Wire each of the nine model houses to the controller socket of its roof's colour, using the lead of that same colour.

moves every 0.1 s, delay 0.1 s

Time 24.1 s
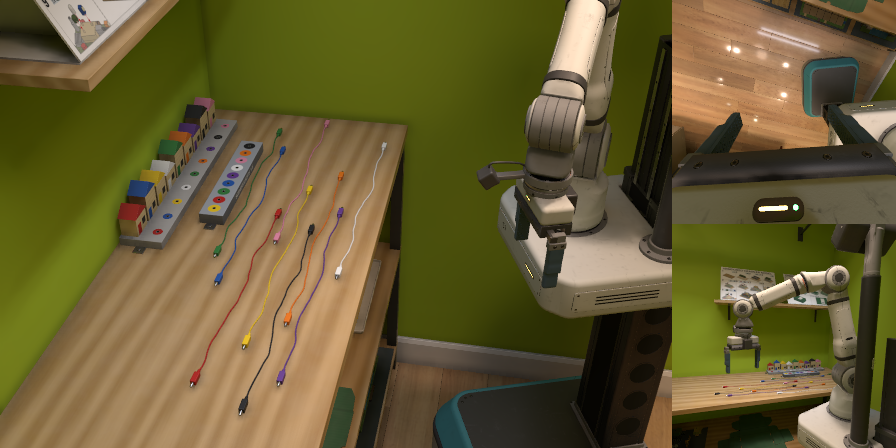C535 R573699510500600500484500599110e605608592

hold
R496499502
R490499505500500501500
R478497510499500503500
R464495515499499505500
R451493522498499507500
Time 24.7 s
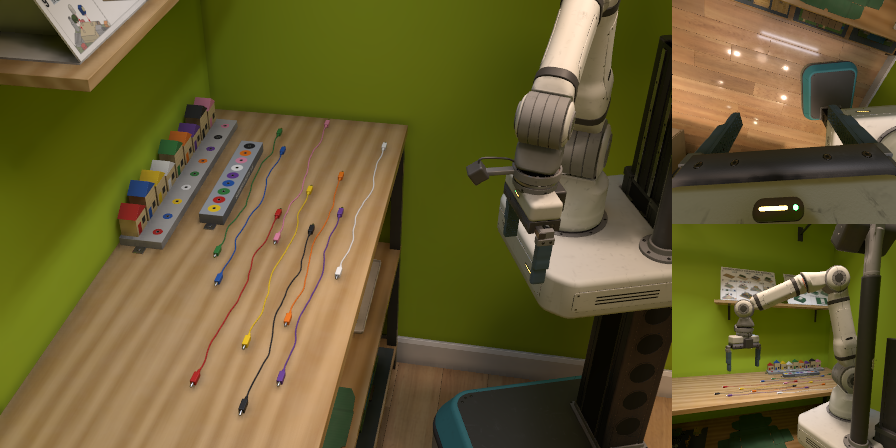C535 R567698513497600499484500599110e605608593

R442492527498499509500
R439491533498499510500
R439490536499499510500
R442491540499499510500
R444491543499499510500
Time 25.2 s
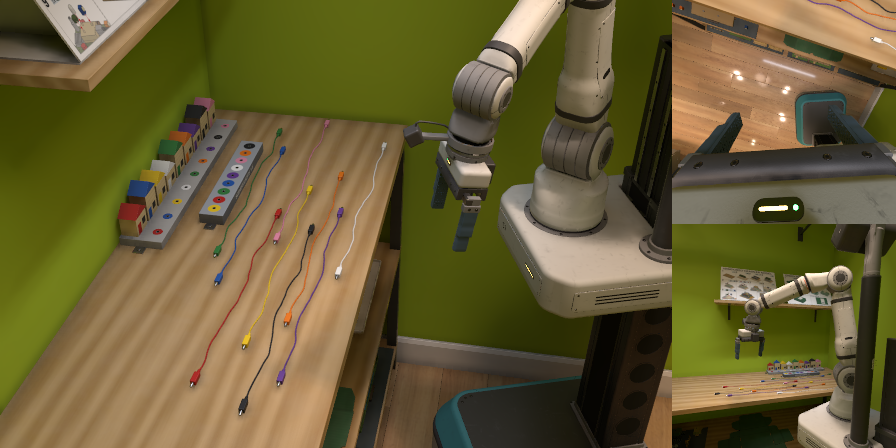C535 R538694529483598496482501598110e604607600

R446491546498498510500
R448490549498498510500
R451491552498499510500
R455490554498499510500
R458491556499499510500
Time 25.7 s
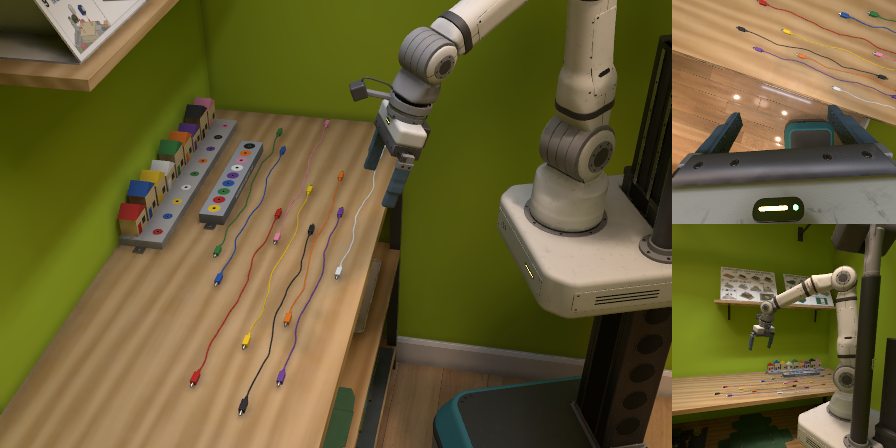C535 R513690553468594492479501598110e605606607

R461491558499499510500
R466492555499499509500
R471492550499499508500
R478493538499500507500
R485495526499500505500
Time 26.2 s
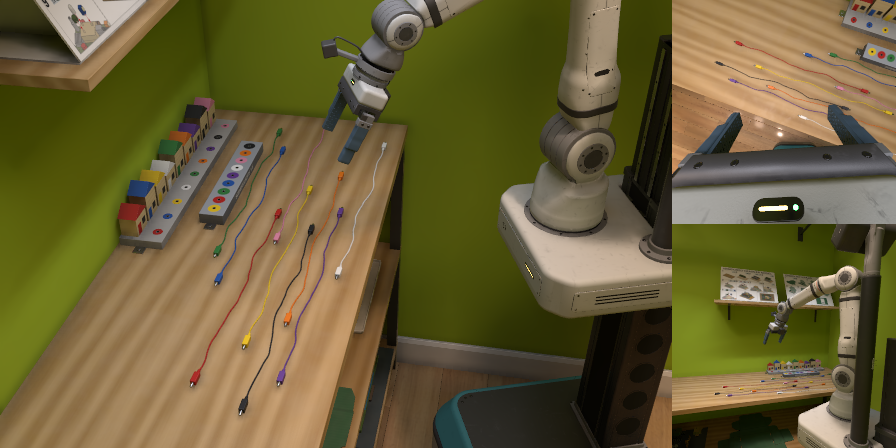C535 R495686580454588489477500597110e608606611

R492498514
R497499506
hold
hold
hold
B501500495
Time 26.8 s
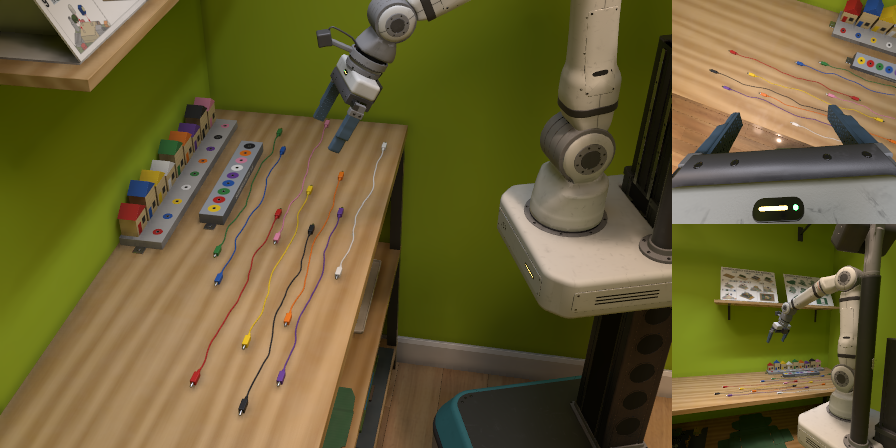C535 R493685585452587488477500597110e608605612

B504500484
B508500466
R499501501 B512500445
R499501502 B514499427
B516499412
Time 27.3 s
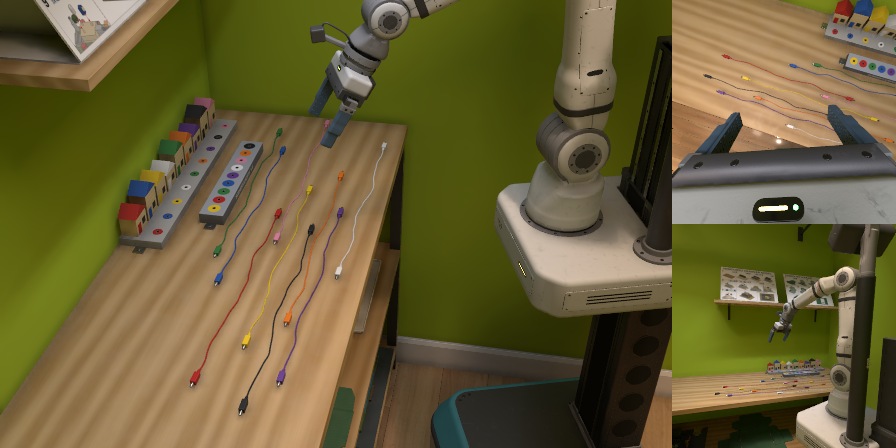C535 R489685591451587491482500598110e605605612

B518498402
R499500501 B518497397
B517497398
B514497406
B512495422
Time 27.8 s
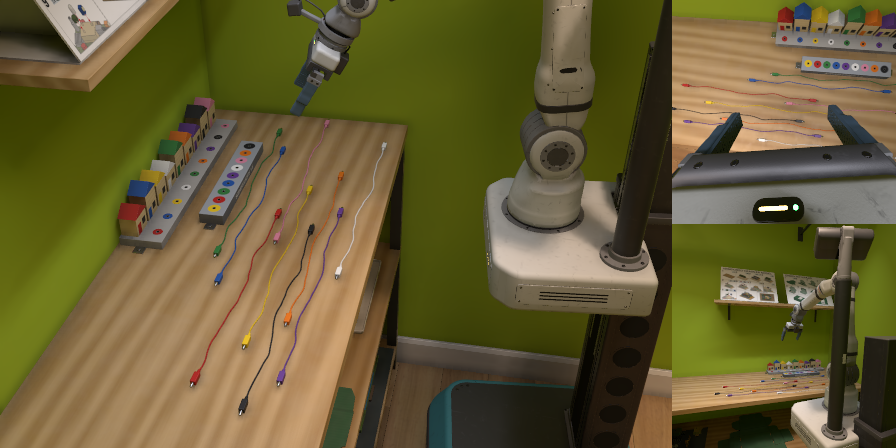C535 R478685624450587502505500600110e596606616

B509493441
B505493462
R501500498
R501500498
R500500498
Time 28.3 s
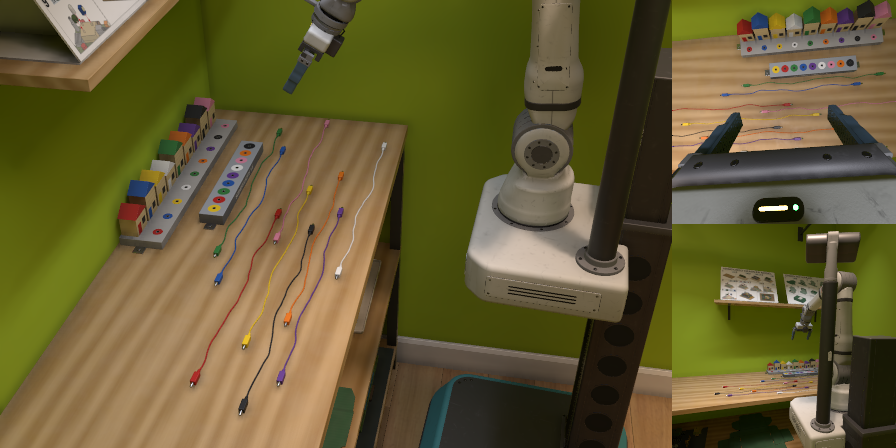C535 R477685644451587509520500598110e593605619

hold
hold
hold
B500500500
R500502500
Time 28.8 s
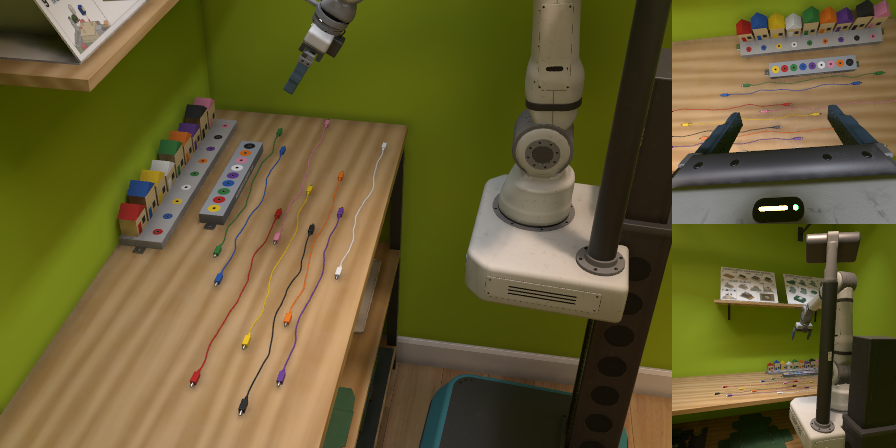C535 R477685643451587510520500598110e593605619

R500506500e500507500
R500513500e500514500
R500519500e501520500
R500524500e500521500
R500527500e498522500
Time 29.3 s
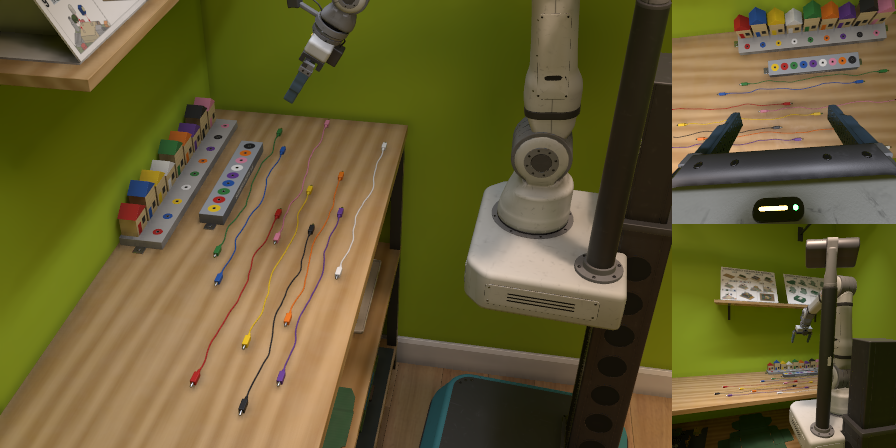C535 R477691643451587510520500598110e593610619

R500525500e499522500
R500522500e500522500
R501521500e501522500
R500522500e500522500
R500522500e500522500
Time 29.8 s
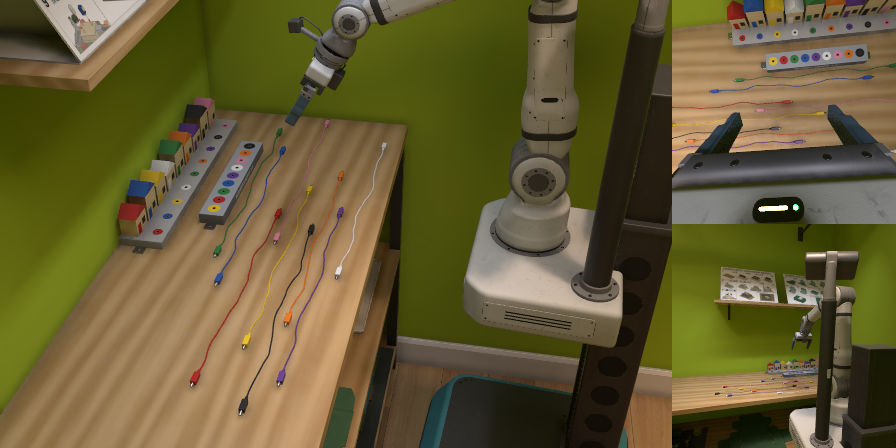C535 R477703643451587510520500598110e592621619

R500521500e500522500
R500521500e500522500
R500521500e500522500
R500521500e500522500
R500522500e500522500
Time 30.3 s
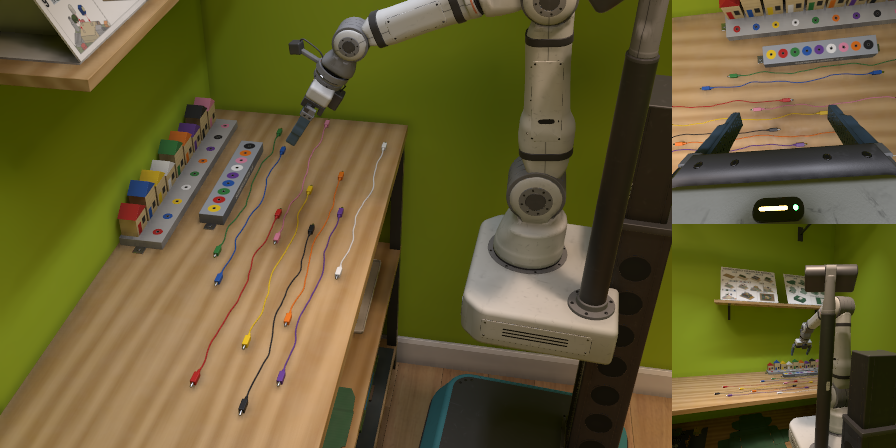C535 R477716643451587510520500598110e592634619

R500522500e500522500
R500521500e500522500
R500521500e500522500
R500520500e501522500
R500517500e502522500
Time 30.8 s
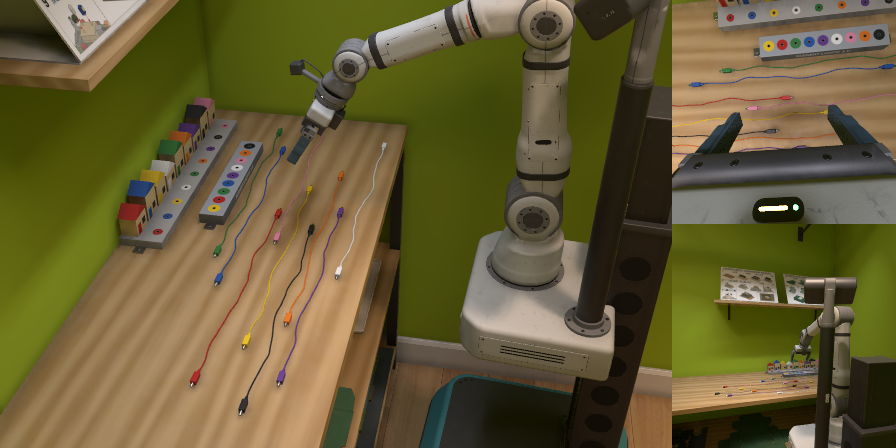C535 R477725643451587510520500598110e592643619

R500509500e502516500
hold
hold
R500501500
hold
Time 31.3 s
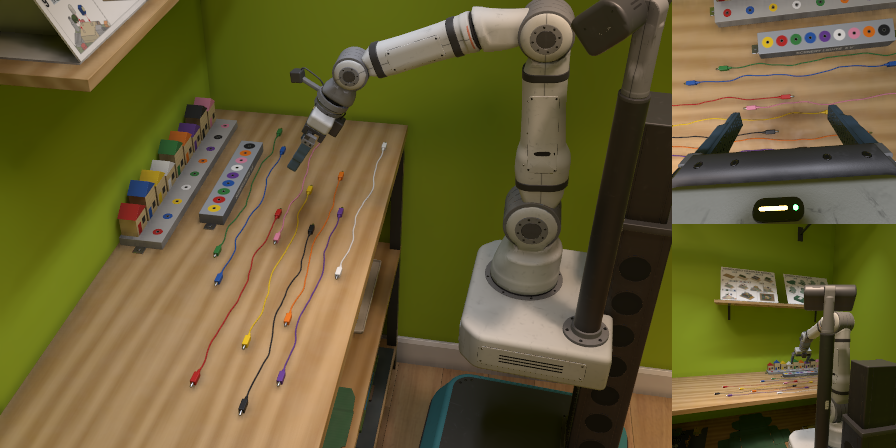C535 R477729643451587510520500598110e593650619

hold
R497502499497503498500
R494504497494506496460
R486507494488511492460
R481510490482516488460
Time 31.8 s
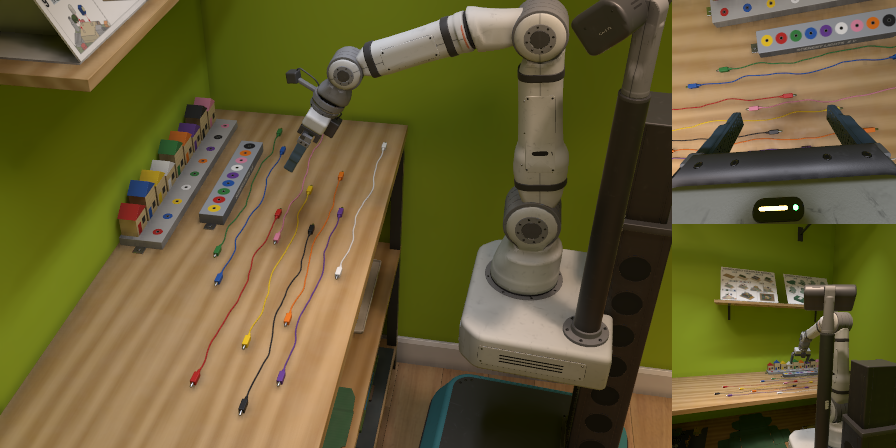C535 R475730643455589507525505597103e590650619

R474512487477521484460
R471514485474524482460
R469514484473525482460
R468513484472526482460
R467512483471526481461
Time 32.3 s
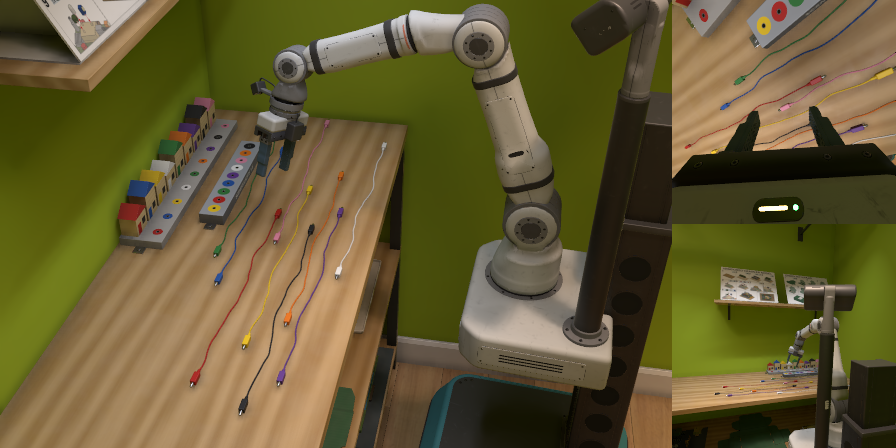C535 R461736636479596481564528571058e565655626

R466511483471526481500
R466511483471526481500
R467511484472526482500
R470514485472526482500
R473517487473525482500
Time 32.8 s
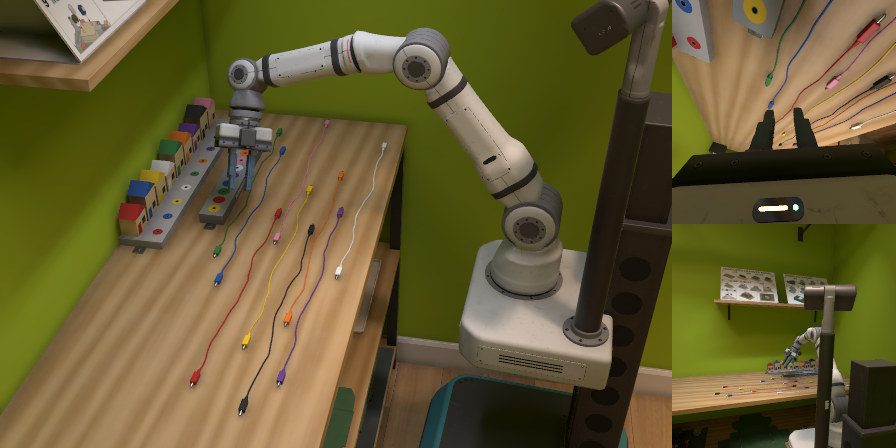C535 R444742628491581442595524518023e539671635

R480523489476522484500
R485529490480518487500
R491531491486513492500
R495529493491508495500
R498522495496504498500
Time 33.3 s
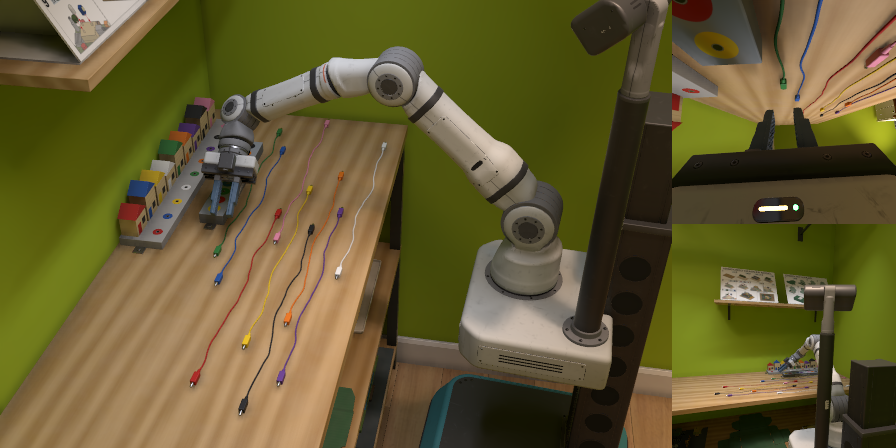C535 R436755623484559421598502482023e527683642

R499515497
R500507498
hold
hold
hold
hold
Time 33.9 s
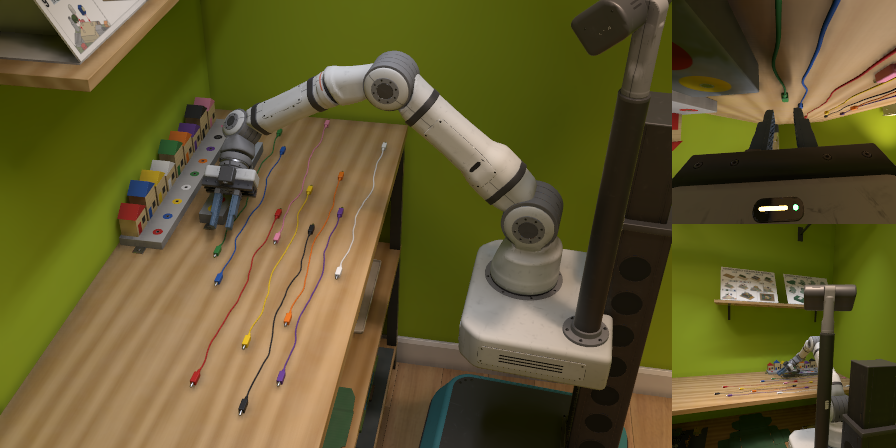C535 R436761621483557420598500480023e525685642

R500502495500500500494
R499505489
R497509481
R497512477
R497514480
R498514488
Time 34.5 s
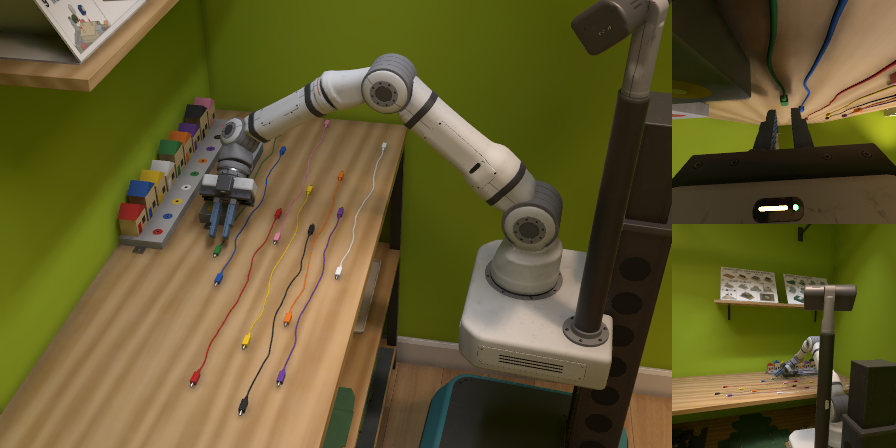C535 R435764615483557420598500480017e524686639

R499511495
R500508498
hold
hold
R500502500500501499483
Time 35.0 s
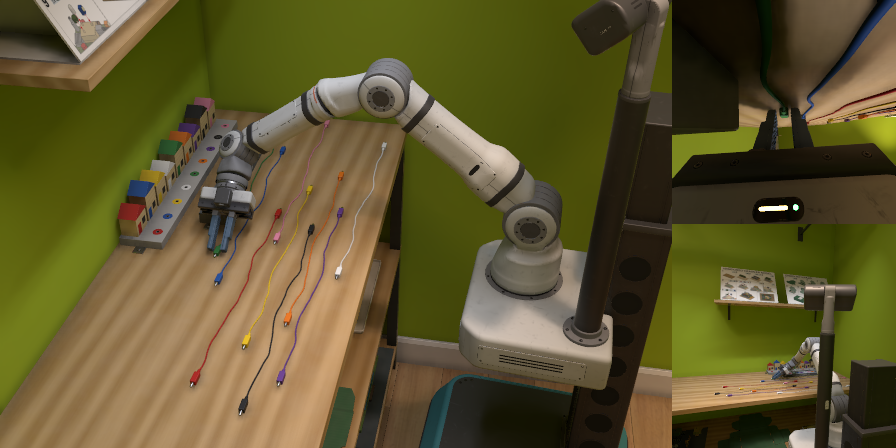C535 R434768612483557420598500480017e522687638

hold
hold
hold
R499502500
hold
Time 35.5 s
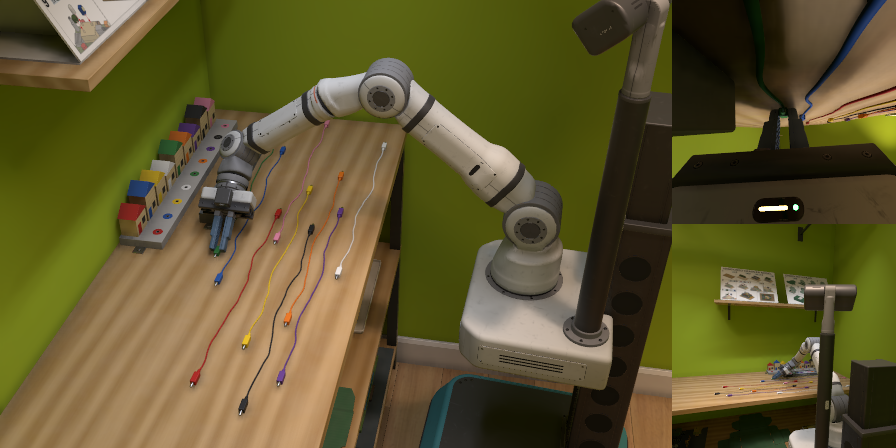C535 R435768612483557420598499479010e522687638

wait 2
R499497500
R500491500501499501500
R501479501504497503500
R502469503508494505500
R502462505514488509500
R502462508520483513500
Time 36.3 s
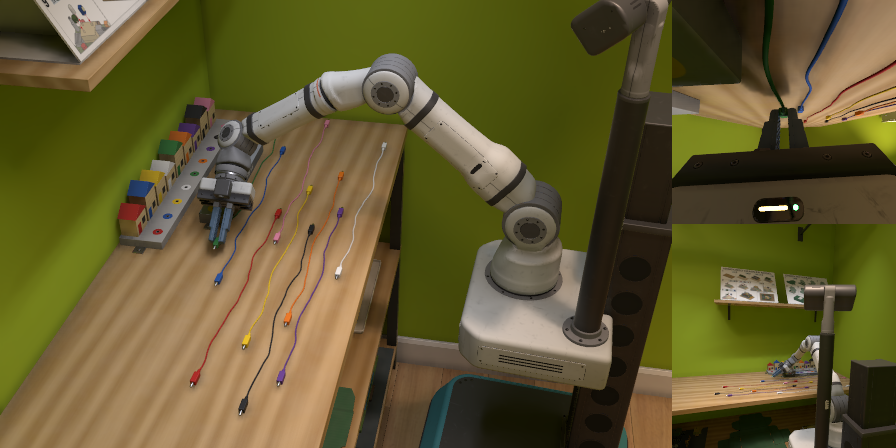C535 R435761612484561422598504483010e525684637

R503465513525479517500
R504470520528476519500
R504479531530475520500
R504488540531474520500
R504494546530474520500
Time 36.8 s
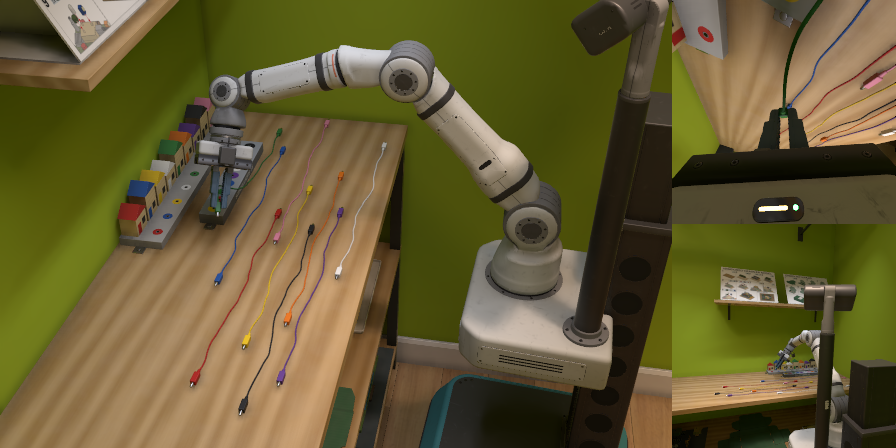C535 R436745621487585449592530527010e533675632

R504497550530475520500
R504498552531475520500
R503498551531475520500
R502499549530475520500
R500502545529476520500
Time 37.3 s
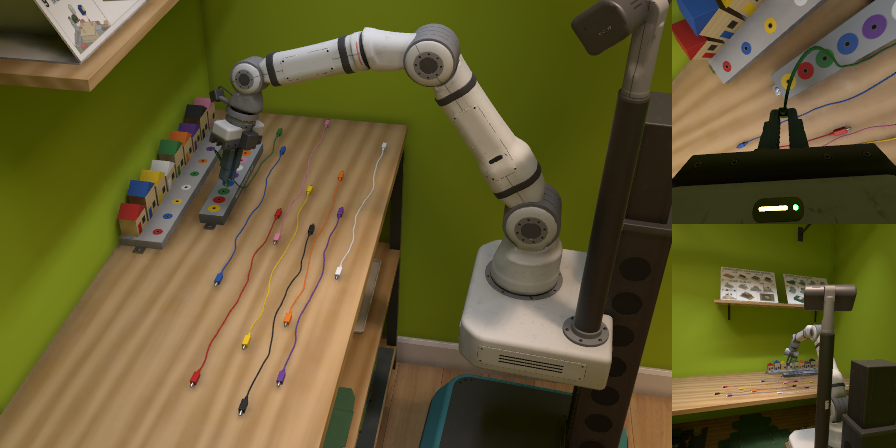C535 R438743645469595489556527578010e545666630

R495510536525479517500
R491518526520483513500
R488527516513489509500
R489528508508494506500
R492523503
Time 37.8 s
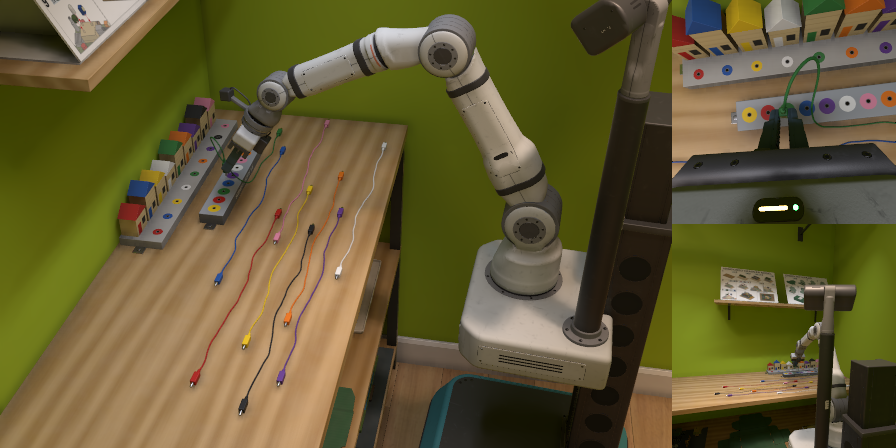C535 R435749661446584510522502598010e550663632

R496514501
R499506500
hold
hold
hold
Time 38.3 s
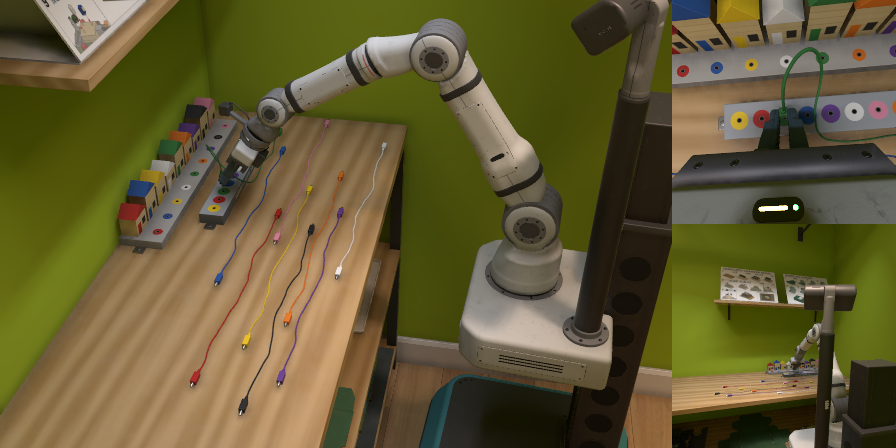C535 R433756662444582512520500598010e546665632

R501502500
R502505500
R502506500
R501505499
R500505499
R500506500
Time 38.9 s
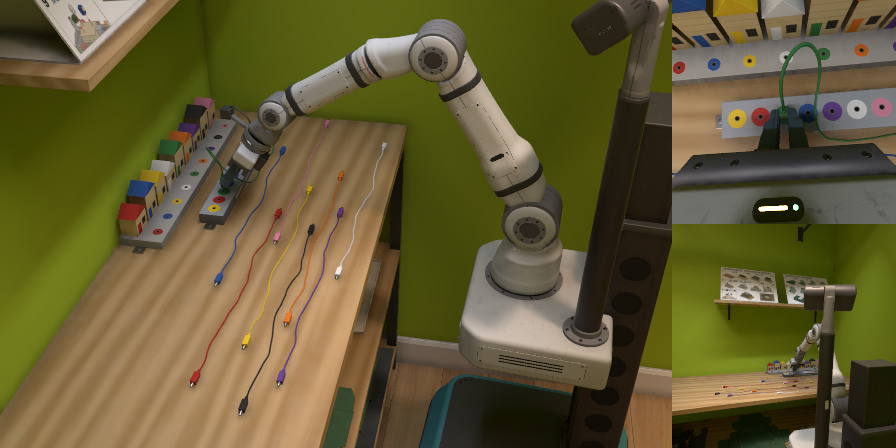C535 R434758662444582512520500598010e546665633

R500507500
R500509500
R500511500
R500513500
R500516500
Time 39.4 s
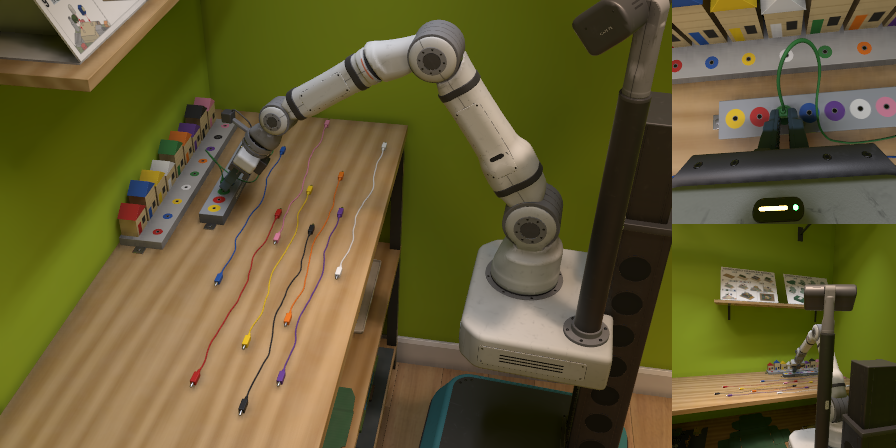C535 R433760662442581512520500598010e545666633

R500517500
hold
hold
R500509500
R501504500
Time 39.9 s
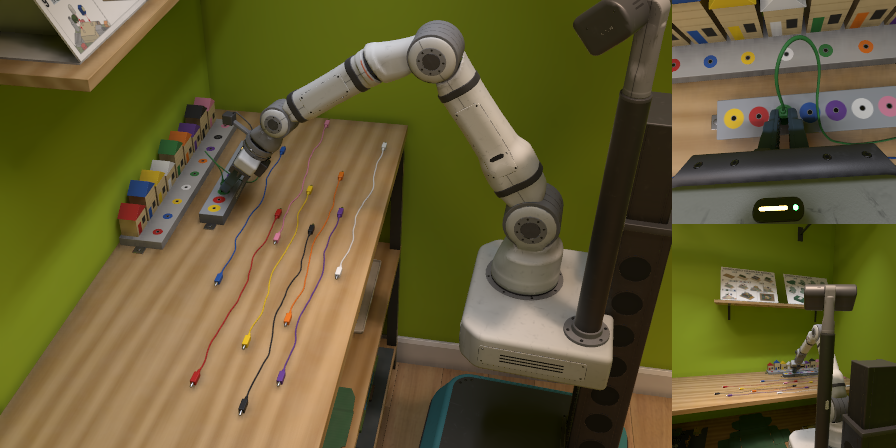C535 R433761662442580512520500598010e545666633

R501501500
R501498500
hold
hold
R501499500500500500512
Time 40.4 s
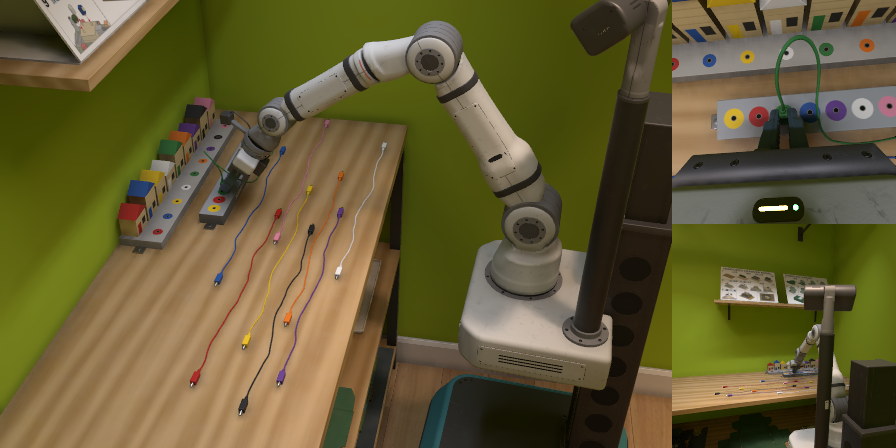C535 R433761662444582512520500598010e545666633

hold
hold
R501499500
R503496499
R506491499
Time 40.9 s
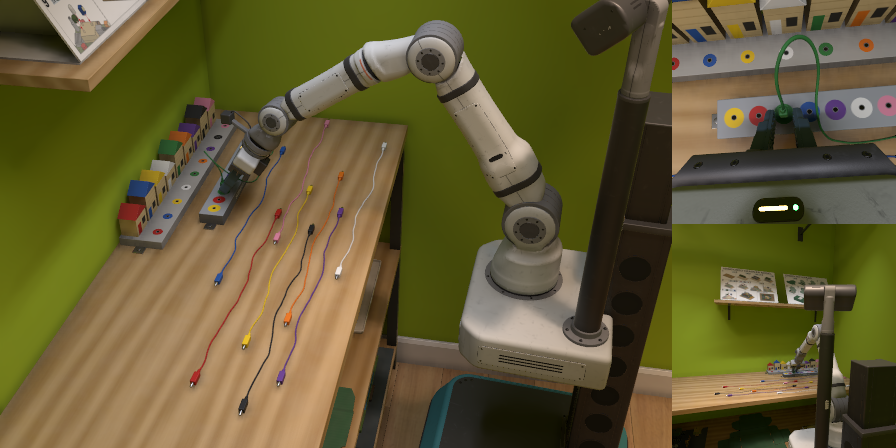C535 R434761662444582511520500598022e545666633

R514480497
R521469496
R531456495502498497500
R536451496504495493503
R536453504509489487500
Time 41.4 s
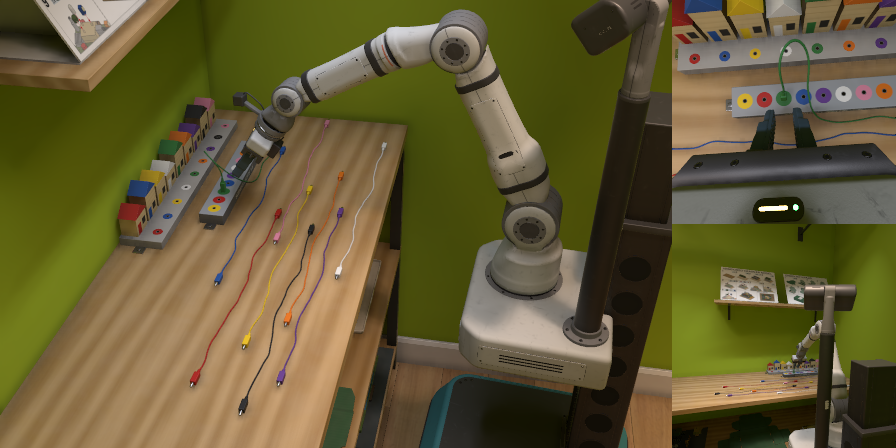C535 R444746660446583512518498598022e555660630

R531462516513484482500
R521476535517479476500
R513488550519477473500
R507496563520475471500
R505499570521475470500
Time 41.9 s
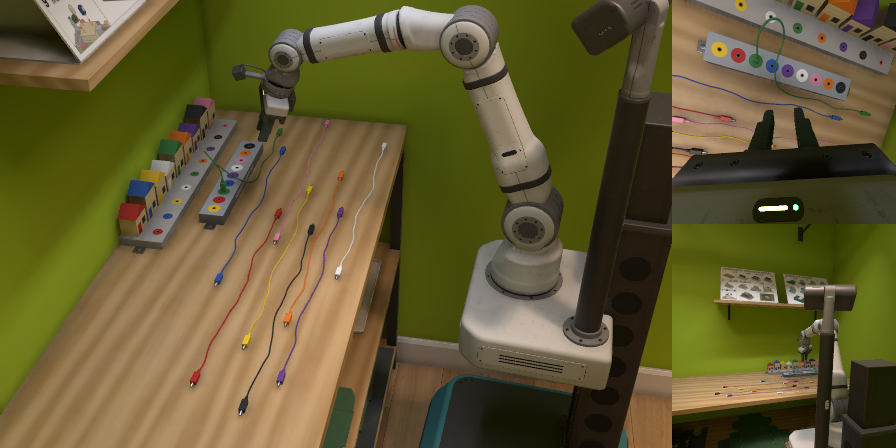C535 R455732674473594521481473594025e560658631

R504500574521474469500
R502500575521474469500
R502501572521475470500
R501505567522475471500
R501516557522475471500
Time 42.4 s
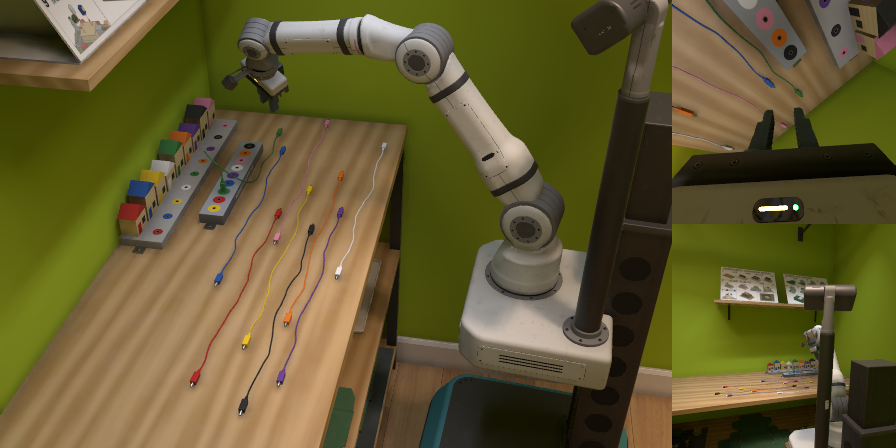C535 R458732710506587549429469563025e541671643

R500528548521475471500
R500542534519476473500
R499551523517479477500
R499549514513485484500
R500542511508491490500
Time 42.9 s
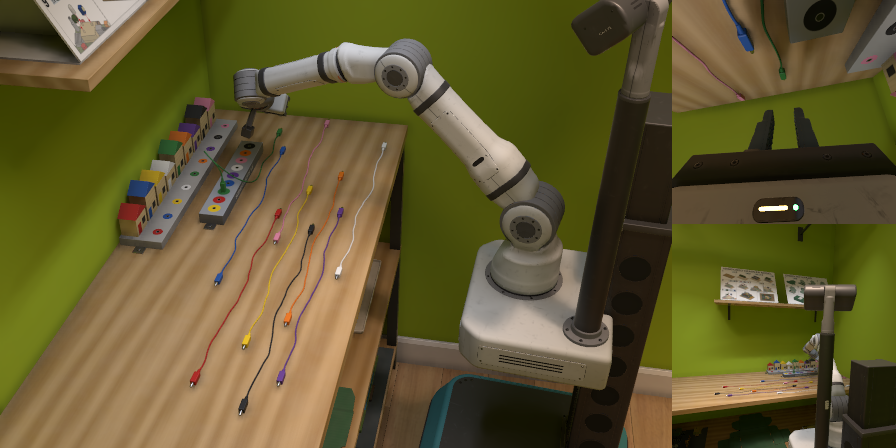C535 R458750728514562577403495522025e531681647

R501528507
R501518505501499498500
R500508502
hold
hold
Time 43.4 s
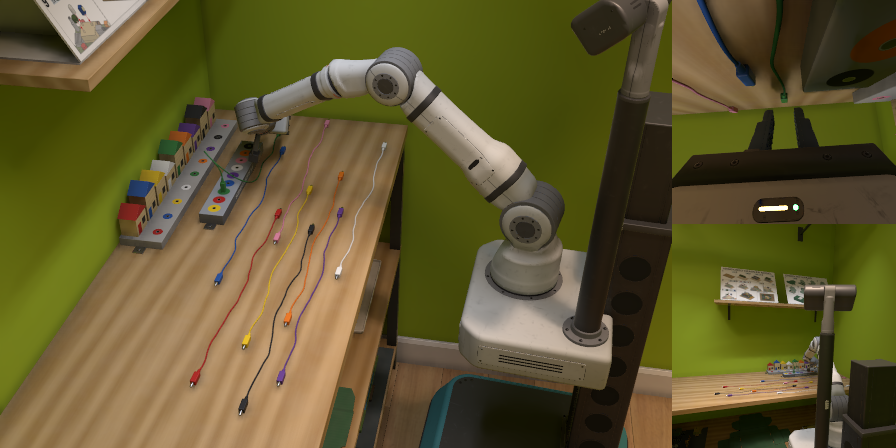C535 R458761731514557581401500517025e527686649

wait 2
R501502505500500500493
R502505511
R503510519500501500500
R503512522500502501500
R502514519
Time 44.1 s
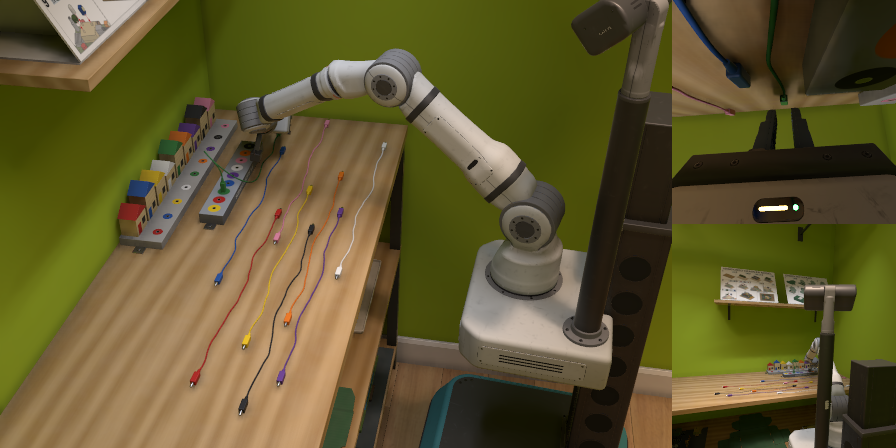C535 R459764736515557580402500518018e526688652

R502513512
R501511505
R501507502
R500504501
hold
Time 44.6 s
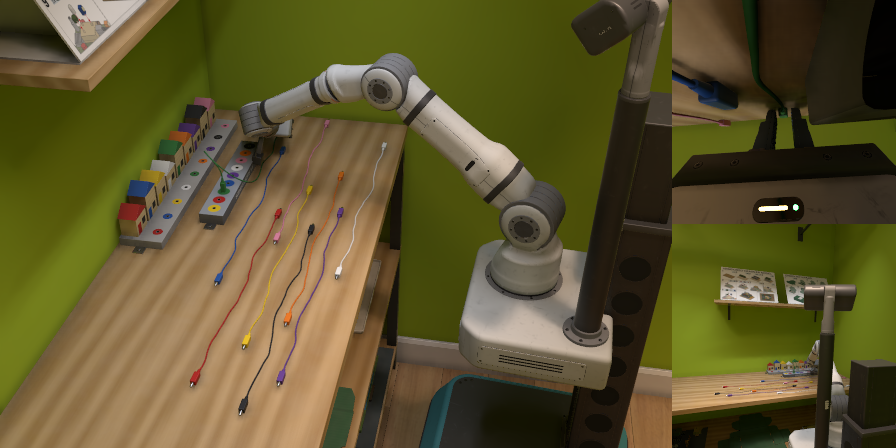C535 R459768740515557580402499519018e525692655

hold
R500503500500500500482
hold
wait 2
R499503501
hold
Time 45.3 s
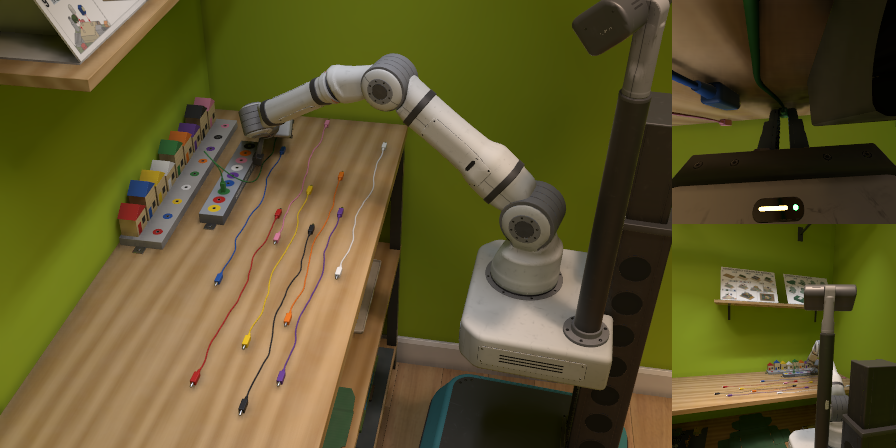C535 R460768740516557581402500519010e525692655

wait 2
R499498501
R499491500
R500477499498503503500
R501464496495506507500
R500453495491511513500
R499446492487516519500
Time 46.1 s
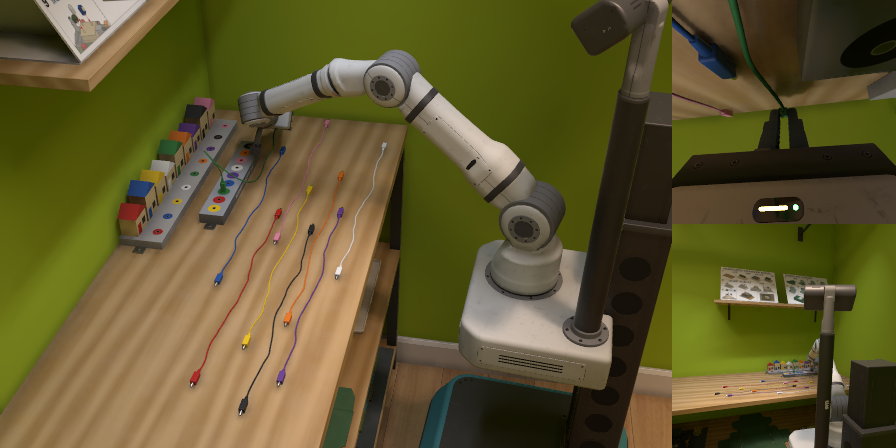C535 R459761740516560578403496523010e527689654

R496443486483521524500
R491446478480523528500
R483459466479525530500
R476472455479525530500
R469485445479525529500
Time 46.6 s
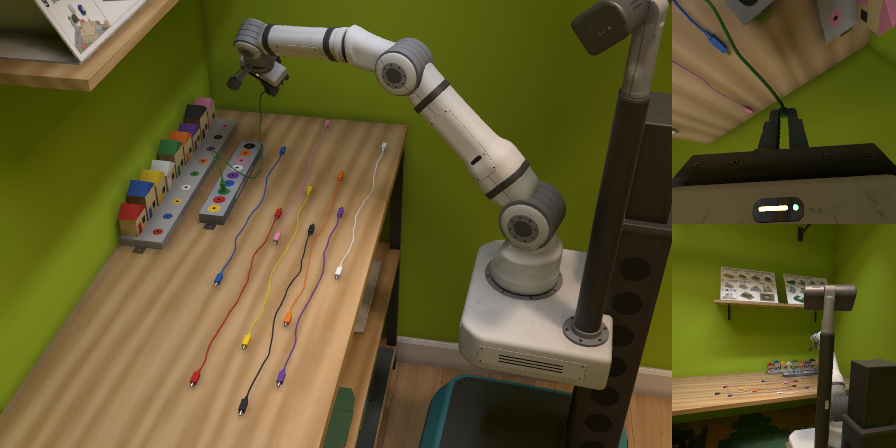C535 R456735731508585553425470560010e532683655

R465492439480524529500
R463497436480524529500
R462497436480524529500
R462499438479525529500
R462504443479525529500
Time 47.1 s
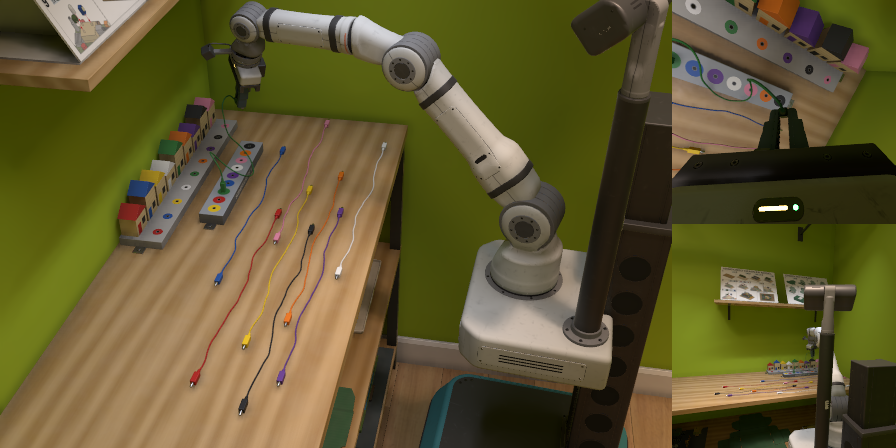C535 R438730702478594524475471592010e536677648

R463517455481522527500
R465530471485518522500
R469544487490512515500
R473551497494508509500
R480550502
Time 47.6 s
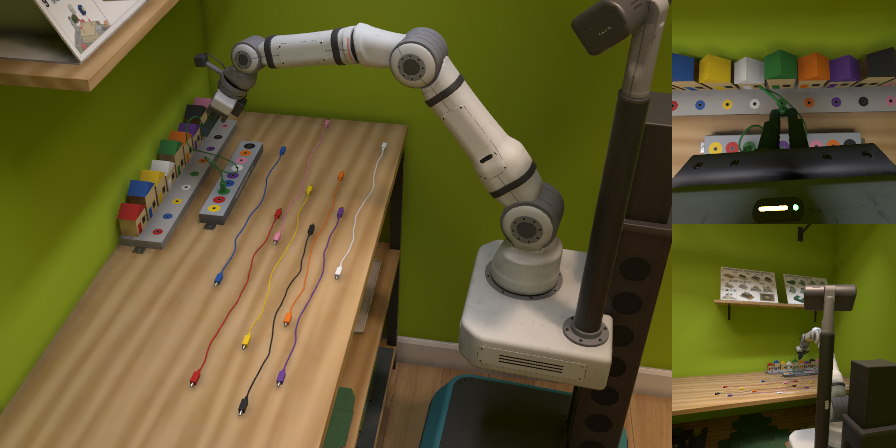C535 R419742683445583511517498598010e535676643

R486541502499501502500
R493527501
R497515501
R499507500
R500502500
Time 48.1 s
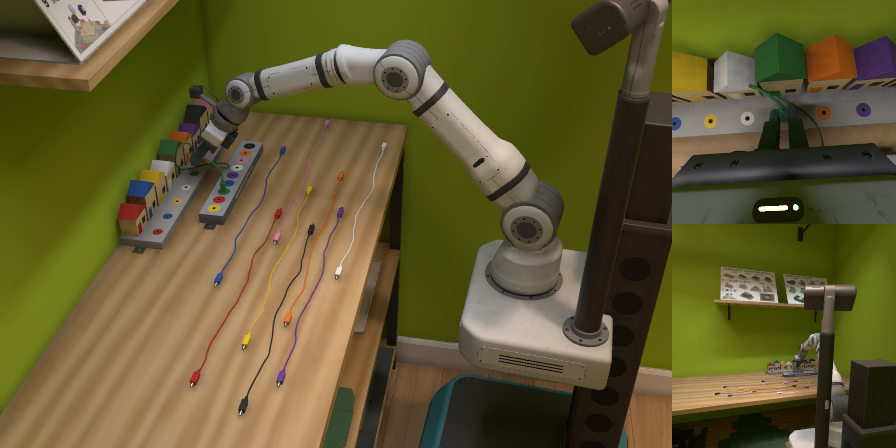C535 R414757684443582511519500598010e530681645

hold
hold
hold
R500502500
R500504501
R500506501
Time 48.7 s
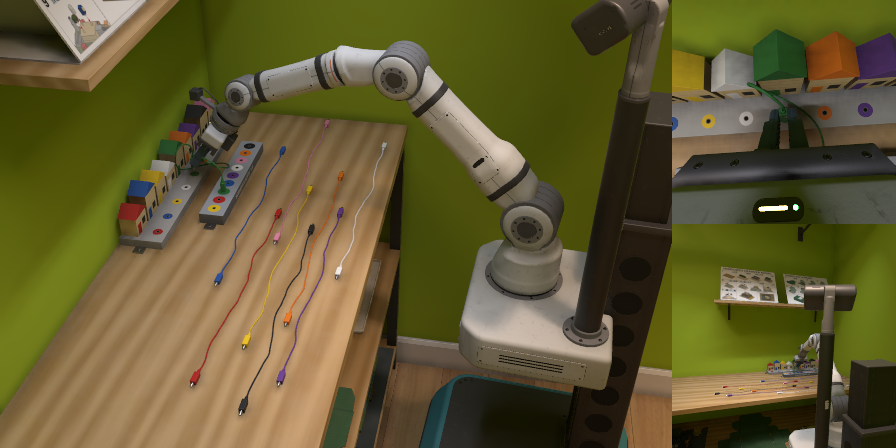C535 R414758684443582511519500598010e530681644

R500506500
R501506500
R501506500
R500508500
R500510500
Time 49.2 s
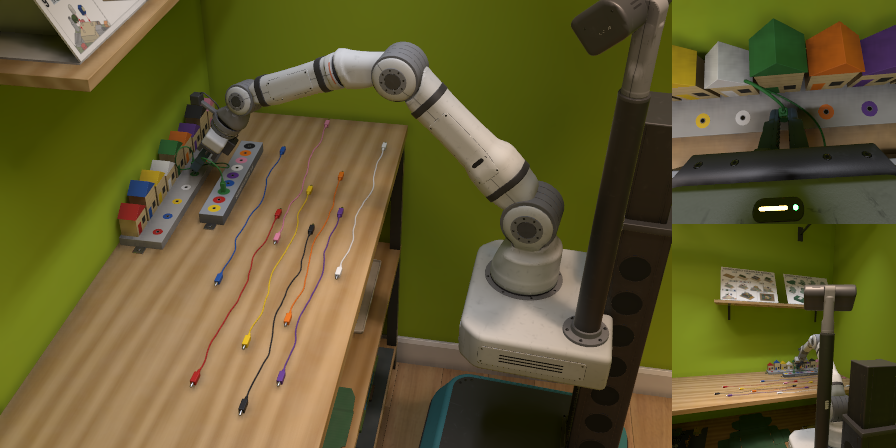C535 R414761684443581511519500598010e529682645

R500513500
R500515501
R500518501
R500519501
R500518500
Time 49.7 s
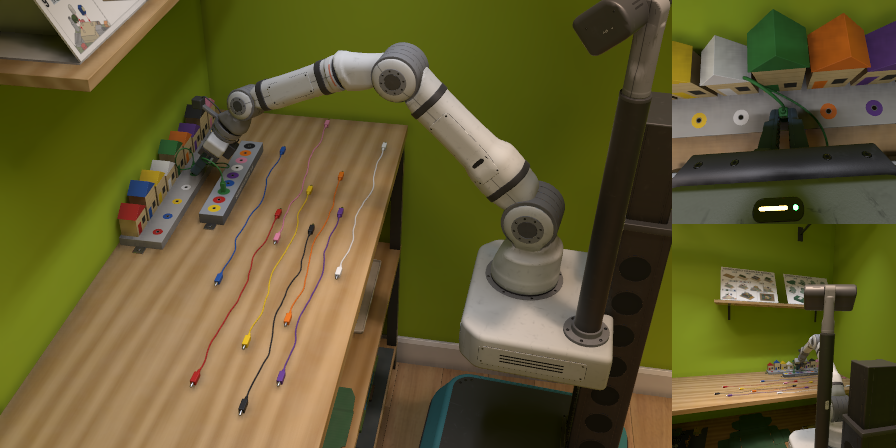C535 R414763684441580511519500598010e529682645

hold
hold
R500512500
R500506500
R500501500
R501498500
